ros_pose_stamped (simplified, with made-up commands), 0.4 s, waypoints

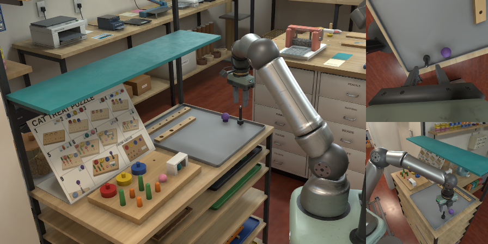R 352 -452 113, 0 0 -100, 77 -64 0, 43. Base. Camera 192 1165 832, 22 -87 -44, -97 -22 -5
pose: {position: {x: 0.3517, y: -0.4518, z: 0.1134}, orientation: {x: -0.905, y: -0.425, z: 0.001, w: 0.000}}
gripper: {position: 0.0434}
base: {forward: 0.0000, left: 0.0000, turn_left: 0.000}

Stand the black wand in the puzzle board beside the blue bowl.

pose: {position: {x: 0.3507, y: -0.4513, z: 0.0317}, orientation: {x: -0.905, y: -0.425, z: 0.001, w: -0.003}}
